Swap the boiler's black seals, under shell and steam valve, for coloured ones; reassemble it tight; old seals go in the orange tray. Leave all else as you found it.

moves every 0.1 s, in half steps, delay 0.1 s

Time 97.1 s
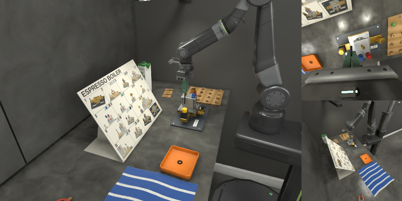C528 R538626504501600499557500582004e599506469

hold
hold
hold
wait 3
R497500503500534500500
R493500504500568500500
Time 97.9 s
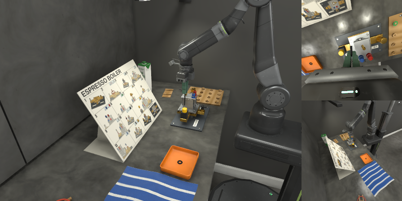C528 R538627504500600500559500581004e598507469

R489502507500588500500
R487502507500596500500
R485502507500600500500
R487502507500600502500
R491506504500600502500
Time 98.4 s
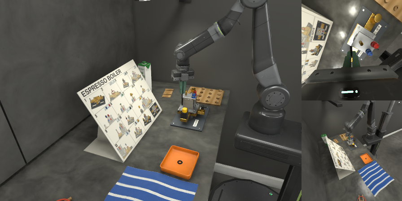C528 R534627506500600499600500509004e594508470

R493508504500600502500
R495510503500598500500
R499512502500592500500
R500514500500570500500
R502514500500544502500
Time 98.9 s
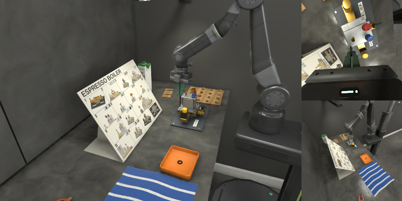C528 R532630507500600500571500429004e591509471

R502512500500522502500
R504510499
R502508500
R502506500
hold
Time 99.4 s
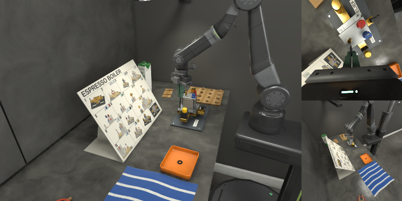C528 R533634507499600500560501420004e590510472

hold
R502500500500452500500
R500500500500404500500
R500500500500384500500
R500500500500384500500
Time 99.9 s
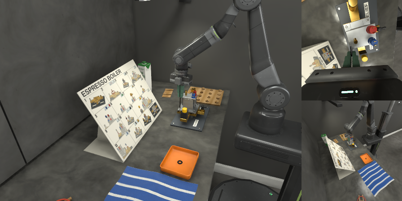C528 R532634507499600500589501454004e589510472

R502500500500384500500
R502500500500384500500
R501500498500382500500
R501500498500382500500
R501500498500382500500
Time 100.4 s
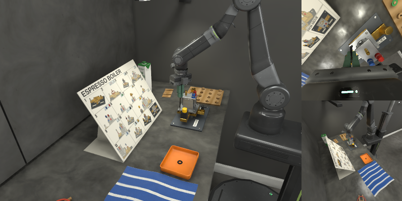C528 R532633507500600499583501556004e589510472

R501500498500384500500
R501500498500384500500
R501500498500384500500
R502500500500382500500
R502500500502382500500
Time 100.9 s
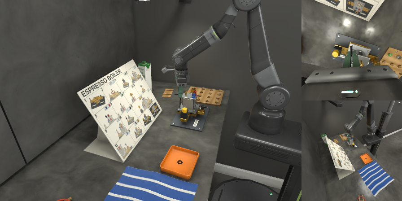C528 R532633506500600500490500600004e589510472

R502500500502384500500
R502500500500384500500
R502500500500382500500
R502500500500382500500
R502500500502384500500
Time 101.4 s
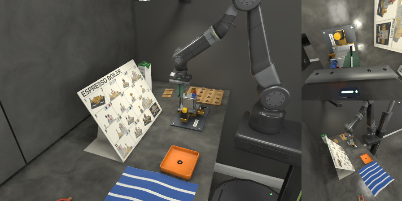C528 R532633506500600500408500538004e589510472

R502500500500384502500
R504500499500382502500
R502500500500382500500
R502500500500384500500
R502500500500392500500
